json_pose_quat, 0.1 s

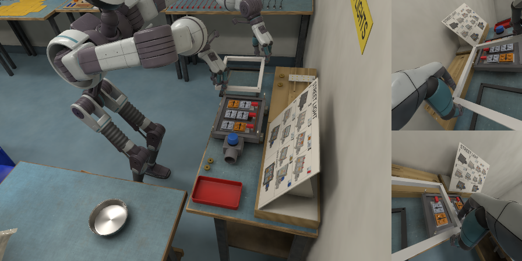R 583 88 964, 2 -3 -100, 80 -60 4, 27, tips 19 26 153, 22 91 154, 9 55 79. L 722 347 964, 4 -2 -100, -80 60 -4, 27, tips 19 -26 153, 22 -89 154, 8 -56 78. Base. Camera 995 -906 1769, -35 61 -71, 91 39 -12
{"right": {"position": [0.583, 0.088, 0.964], "rotation": [0.020, 0.896, 0.444, 0.002], "gripper": 0.027, "thumb": [0.019, 0.026, 0.153], "index": [0.022, 0.091, 0.154], "middle": [0.009, 0.055, 0.079]}, "left": {"position": [0.722, 0.347, 0.964], "rotation": [0.013, -0.448, 0.894, -0.015], "gripper": 0.027, "thumb": [0.019, -0.026, 0.153], "index": [0.022, -0.089, 0.154], "middle": [0.008, -0.056, 0.078]}, "base": [0.000, 0.000, 0.000]}

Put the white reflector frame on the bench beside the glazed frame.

{"right": {"position": [0.570, 0.149, 0.965], "rotation": [0.015, 0.896, 0.444, 0.005], "gripper": 0.012, "thumb": [0.023, 0.044, 0.150], "index": [0.025, 0.071, 0.150], "middle": [0.009, 0.055, 0.078]}, "left": {"position": [0.703, 0.398, 0.964], "rotation": [0.010, -0.447, 0.894, -0.015], "gripper": 0.011, "thumb": [0.023, -0.045, 0.149], "index": [0.025, -0.071, 0.150], "middle": [0.009, -0.055, 0.079]}, "base": [0.000, 0.000, 0.001]}
